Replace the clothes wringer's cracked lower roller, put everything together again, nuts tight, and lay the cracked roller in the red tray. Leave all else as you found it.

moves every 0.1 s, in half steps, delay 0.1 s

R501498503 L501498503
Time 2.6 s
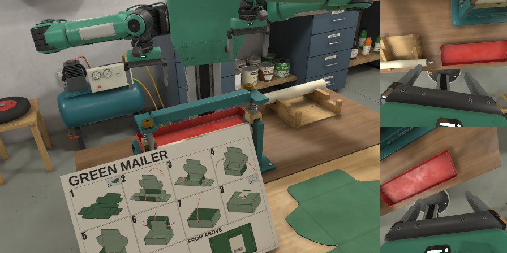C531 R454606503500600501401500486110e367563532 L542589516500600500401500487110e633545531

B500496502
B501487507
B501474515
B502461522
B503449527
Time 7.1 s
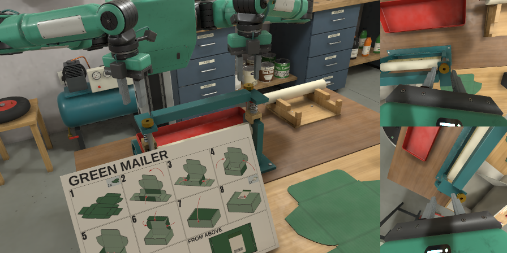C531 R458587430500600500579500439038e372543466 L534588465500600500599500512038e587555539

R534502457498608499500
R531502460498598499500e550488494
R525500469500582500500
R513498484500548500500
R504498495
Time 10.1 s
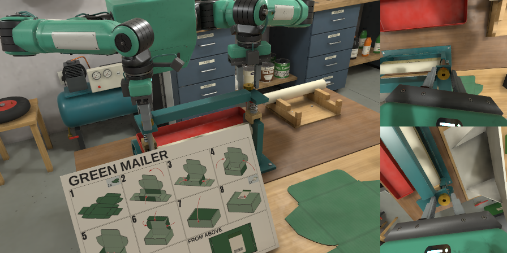C531 R464597421499600501512501401038e381544464 L535596465501600500599499512038e588559540

hold
hold
R499498502500500500462 L499498504500500500462
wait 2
L499498502
R500498504500476500500 L499498502500478500500
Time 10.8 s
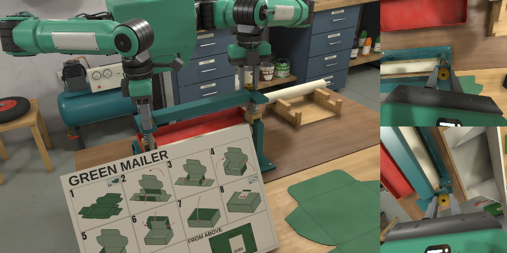C531 R464597421499600501512501401028e381544464 L535596465501600500599499512028e588559540

R500498504500436500500 L499498502500436500500
R500498504500404500500 L499498502500404500500e498494499
R500498504500392500500 L499498502498394499500
R499498504500392500500 L501498503498394499500
R499498504500392500500 L501498503498392499500
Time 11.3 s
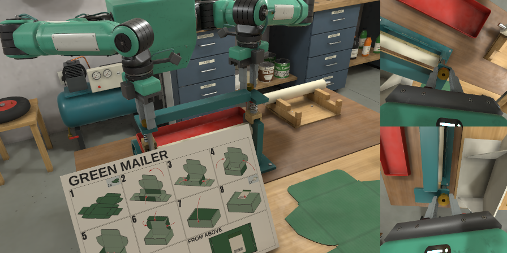C531 R464597421499600501579501438028e381547463 L534596465501600500562500579028e588558540

R499498504500392500500e503506497 L501498503500392500500e497494501
R499498504500392500500 L501498503500392500500
R499498504500392500500 L502498505498392499500
R499498504500392500500 L502498505498392499500e501496503
R499498504500392500500 L502498505500392500500
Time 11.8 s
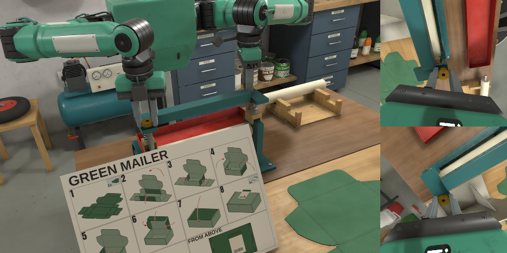C531 R464597421499600501598501522028e381548463 L534596465501600500478501597028e588556540

R499498504500392500500 L502498505500394500500
R499498504500392500500 L502498507500394500500e501494503
R499498504500392500500 L502498507500392500500
R499498504500392500500 L502498507500392500500
R499498504500394500500 L501498509500392500500
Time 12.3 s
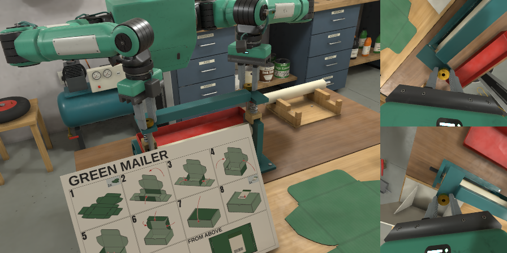C531 R464597421499600500536500593028e381551462 L535596464501600499407501536028e588555541

R499498504500394500500e505504498 L499498508500394500500e497490501
R499498504500392500500 L499498508502394501500
R499498504500392500500 L499498508502392501500
R499498504500392500500 L499498508502392501500
R499498504500392500500 L497498507502394501500e499492502
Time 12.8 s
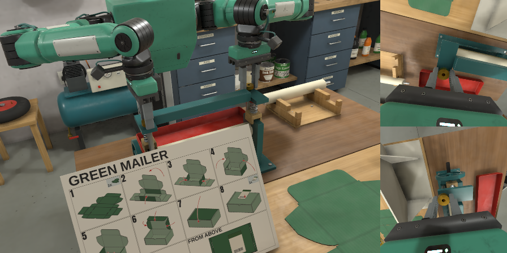C531 R464597421499600501442499582028e381552462 L535596464501600499418500442028e588553541

R499498504500394500500 L497498507500392500500e496488499
R499498504500394500500 L497498507500392500500e498494499
R499498504500392500500 L498498506500394500500e498496499
R499498504500392500500 L498498506500394500500
R499498504500392500500 L498498506499392502500
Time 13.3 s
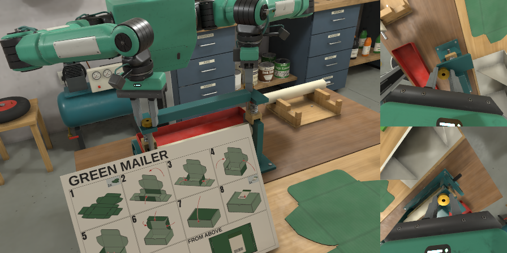C531 R464597421499600501400499498028e381554462 L535596465501600500502500400028e588550541

R499498504500416500500 L498498506499416502500e498492499
R499498504500458500500 L498498506500458500500
hold
hold
R499498504500500500510 L498498506500502500510
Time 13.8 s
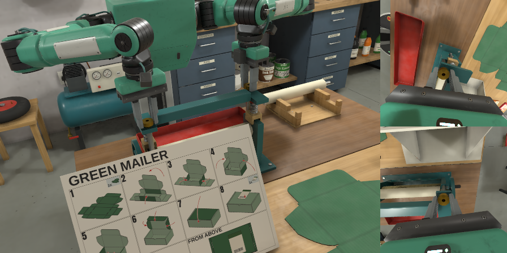C531 R464597421499600501413500452028e381554461 L535596465501600500549499413028e588549542

hold
hold
L499498502
R502496501500504500500 L500496500500504500500
R502484501498524499500 L500484500500522500500
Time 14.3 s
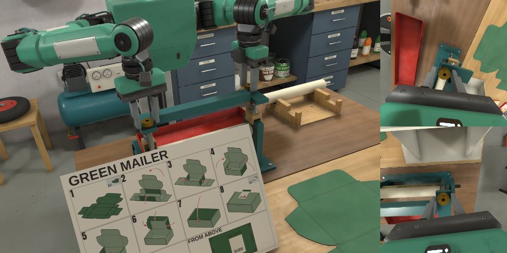C531 R464596421499600501412500452038e382554461 L535595465501600500548499412038e588549542

R499472502498548499500 L500474500500548500500
R499476504500580500500e506484502 L499478502500580500500
R499490502500604500500e508488501 L499490504500604500500
R500498500500616500500e506494500 L499498502500616500500
R501498503501618498500 L500500500500618500500
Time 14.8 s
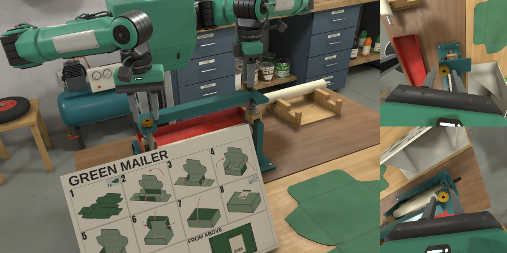C531 R464593421499600500401499515038e382551462 L535592465500600500485500401038e588550541

R499498502501618498500 L499498502500618500500e498510495
R499498504500618500500 L499498504500618500500
R499498504500620500500 L499498502500620500500
R501498503500618500500 L499500502500620500500e498510495
R499498502500618500500 L501498503500618500500
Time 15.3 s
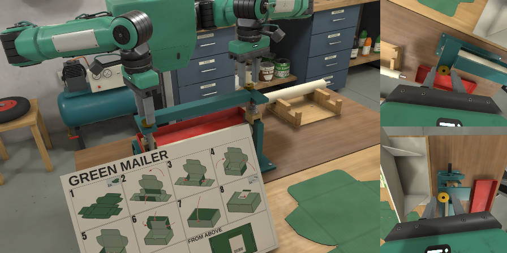C531 R464593421500600500467499594038e382550462 L535592465500600500406500467038e588552541

R499498502498618499500e504488501 L501498503500618500500
R499498502498618499500 L499498502500618500500
R499496502500618500500 L499498502498618499500e499508497
R499498504501620498500 L499498502498618499500
R499498502500620500500 L499498502500620500500
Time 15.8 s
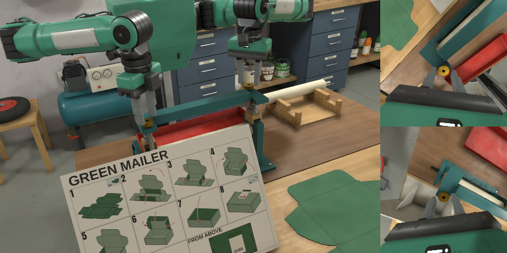C531 R464593421499600500567500574038e381547463 L535592465500600499426501568038e588555540

R499498502500618500500 L499498504500620500500e496506494
R501498503500618500500e506490502 L499500502500618500500
R500498504500618500500 L501498503500618500500
R499498504500618500500 L499498502500618500500
R499498502500618500500 L499498502498618499500e496506494
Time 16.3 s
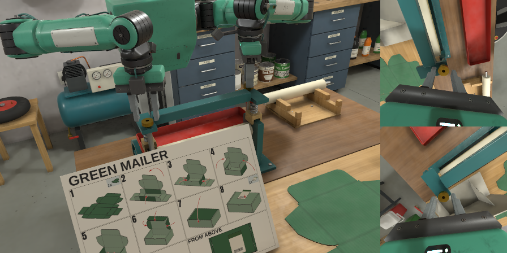C531 R464593421499600500597501475038e382545463 L535592465500600500526500597038e588557540

R499498502500618500500 L499498502498618499500
R499498502498620499500e506486502 L500498504500618500500
R499500502498616499500 L500502504500614500500
R499512502501594498500 L499512502500594500500
R501526503501566498500 L499526502500568500500
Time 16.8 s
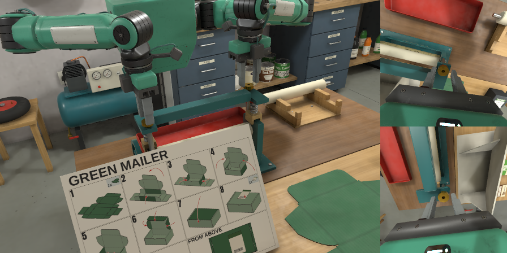C531 R464593421499600500526500403038e381542464 L535592465500600500597500526038e588559539

R499520502500536500500 L500520500500536500500
R499506502 L499506502
R499498504500502500500 L499498504498502499500
hold
hold
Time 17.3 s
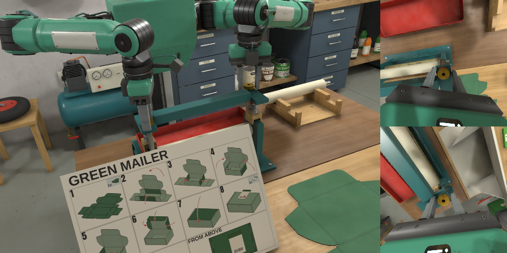C531 R464597421500600500503500400038e381543464 L535596465501600499600499503038e588561539

R499498502500500500462 L499498502500500500462
hold
L499498502
hold
R501498503500492500500 L499498502500492500500e498492499
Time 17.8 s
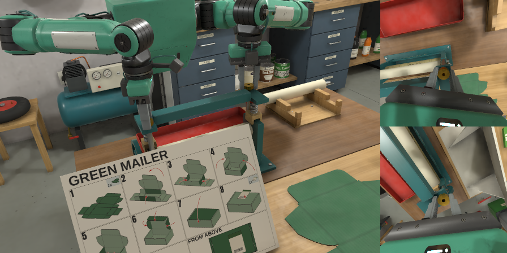C531 R464597421500600500503500400028e381543464 L535596465501600499600499503028e588561539

R501498503500454500500 L499498502500456500500
R501498503500416500500 L499498502500416500500
R499498502500396500500 L499498502500394500500
R499498502500390500500e505508498 L499498502500390500500e499496497
R499498502500390500500 L499498502500392500500
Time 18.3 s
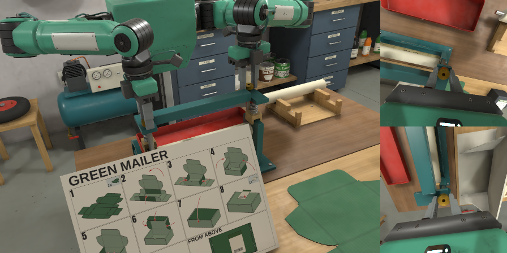C531 R464597421500600500560500420028e381545463 L535596465501600500580500560028e588559540

R499498502499390502500 L501498503500392500500
R499498502499392502500 L501498503500390500500
R499496502499392502500 L501498503500390500500e498492499
R499496502500390500500 L501498503500390500500
R499496502498390499500 L501498503500390500500
